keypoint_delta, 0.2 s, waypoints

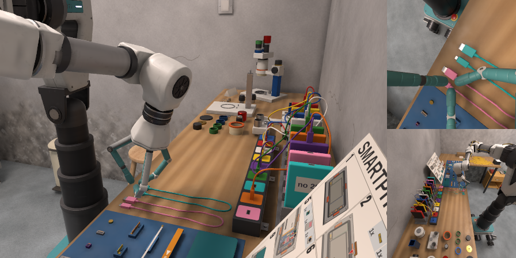R -145 383 584, -32 94 10, 90 34 -28, 12, tips 0 -13 167, 11 6 167, -11 6 168. Base. Camera 409, 0 36 93, 100 1 0

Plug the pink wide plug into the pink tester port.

R501515499500500502500500502t500500500i500500500m500500500 B500500500
